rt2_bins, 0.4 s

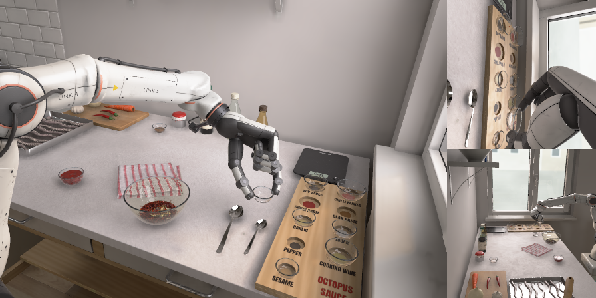R 566 -311 138, -47 -49 -73, 72 -69 0, 28, tips 22 33 176, 22 100 178, 9 64 89, -14 61 80, -31 59 72. Base. Camera -87 -526 568, 81 40 -44, 46 -88 5

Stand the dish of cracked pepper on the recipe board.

0 134 69 85 126 128 84 231 128 128 128 128 128 128 128 128 128 128 128 128 128 128 128 128 128 128
